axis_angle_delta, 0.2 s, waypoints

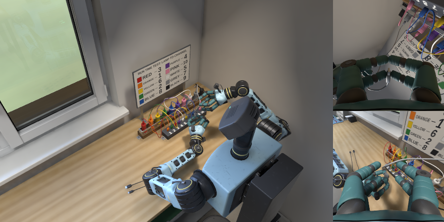R 452 -223 277, 58 65 -49, 75 -66 2, 31, tips 19 -23 131, 19 24 132, -19 23 131, -19 -24 131. L 471 -218 173, 65 -73 20, 70 49 -52, 0, tips 19 6 108, 19 -7 108, -19 -10 110, -19 11 109. Base. Camera -267 610 1294, 55 -45 -70, -64 -77 -2

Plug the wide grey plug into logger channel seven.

right position: -1.0 1.2 -0.3; rotation: -0.69 0.40 -0.60 17.5; gripper: 3.1; index: 0.0 0.0 -0.1; middle: 0.0 0.0 0.0; ring: 0.0 0.0 0.0
left position: 0.0 0.0 0.0; thumb: 0.0 -0.1 -0.1; index: 0.0 0.1 -0.1; middle: 0.0 0.4 -0.2; ring: 0.0 -0.3 -0.1
base: 0.0 0.0 0.0
